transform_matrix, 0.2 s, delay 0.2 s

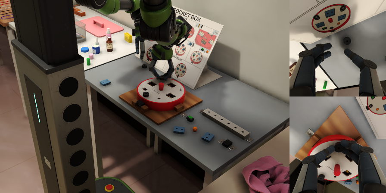R 412 59 72, 0 -1 -100, 81 -59 1, 14, tips 0 -15 144, 12 16 146, -12 17 146. L 486 296 67, 4 6 -100, -48 -87 -7, 32, tips 0 25 145, 12 -24 147, -12 -24 146. Base. Camera -493 -922 836, 53 65 -55, 77 -63 1
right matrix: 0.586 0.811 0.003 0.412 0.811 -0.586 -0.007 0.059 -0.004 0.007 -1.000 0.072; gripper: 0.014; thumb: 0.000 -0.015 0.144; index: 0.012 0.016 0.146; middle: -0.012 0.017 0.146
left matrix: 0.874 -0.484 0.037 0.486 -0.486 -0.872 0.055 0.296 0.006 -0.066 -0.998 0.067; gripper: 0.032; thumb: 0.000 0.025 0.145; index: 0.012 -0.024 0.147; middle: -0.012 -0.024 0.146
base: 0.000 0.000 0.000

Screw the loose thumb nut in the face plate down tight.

right matrix: 1.000 -0.025 -0.002 0.411 -0.025 -1.000 -0.004 0.058 -0.002 0.004 -1.000 0.072; gripper: 0.000; thumb: 0.000 0.011 0.129; index: 0.012 -0.005 0.136; middle: -0.012 -0.006 0.136
left matrix: 0.874 -0.484 0.038 0.486 -0.486 -0.872 0.056 0.296 0.006 -0.067 -0.998 0.067; index: 0.012 -0.023 0.147
